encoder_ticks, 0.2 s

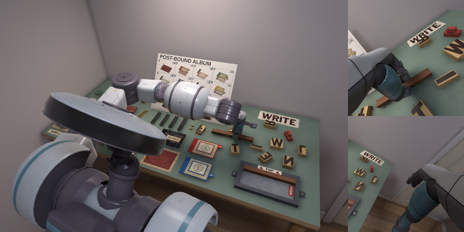R joints 80 87 -7 109 -93 90 -161, 605 -558 300, 0 0 -100, 100 0 0, 119, tips 21 -14 152, 30 130 154, 6 130 155. L joints 127 18 -92 106 50 -90 93, 745 -124 30, 5 0 -100, -100 -7 -5, 14, tips 22 -39 153, 30 -75 154, 5 -74 155. Torso joints 273. Camera -74 -317 817, 65 42 -64, 50 -86 -6
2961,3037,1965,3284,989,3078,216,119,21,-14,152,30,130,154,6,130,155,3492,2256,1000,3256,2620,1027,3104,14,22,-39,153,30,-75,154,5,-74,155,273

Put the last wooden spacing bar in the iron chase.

2958,3040,1966,3284,991,3075,216,119,21,-14,152,30,130,154,6,130,155,3515,2249,1015,3259,2647,1009,3102,0,23,-59,147,29,-64,151,6,-66,152,273
